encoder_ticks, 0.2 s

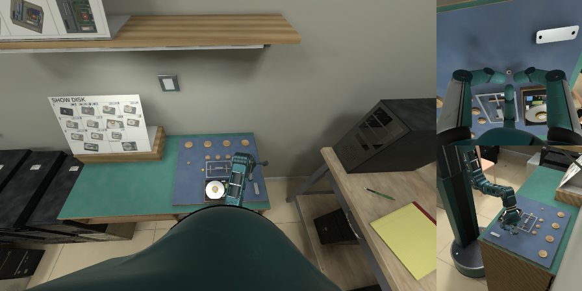R joints 7 9 99 -13 -70 -160, 487 -78 907, 0 0 -100, -89 46 0, 17, tips 0 -16 136, 15 8 137, -15 8 137. Torso joints 788. Base. Head 7 54. Camera 103 9 1673, 58 7 -81, 12 -99 0
2133,2151,3173,1895,1248,231,17,0,-16,136,15,8,137,-15,8,137,788,0,0,2048,2127,2663

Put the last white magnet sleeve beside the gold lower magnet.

2133,2150,3172,1894,1251,232,17,0,-16,136,15,8,137,-15,8,137,788,0,0,2048,2127,2663
